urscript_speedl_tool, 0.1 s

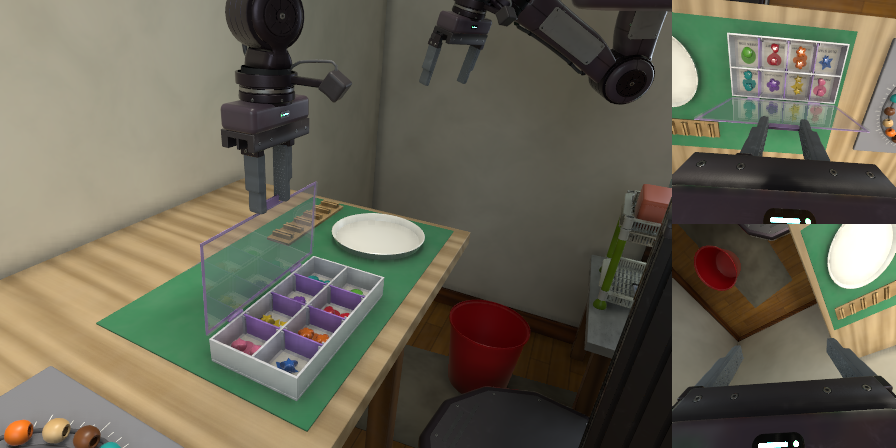R 228 103 949, -18 96 19, -79 -2 -61, 110. L -76 208 520, 0 100 0, -49 0 -87, 40. Camera 1169, 1 42 91, 100 -3 0

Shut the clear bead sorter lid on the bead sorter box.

speedl(in_tool([0.000, 0.000, 0.000, 0.00, 0.00, 0.00]), a=5) # right
rq_move(0) # right
speedl(in_tool([0.179, 0.001, 0.053, -0.04, 0.03, 0.03]), a=5) # left
rq_move(169) # left
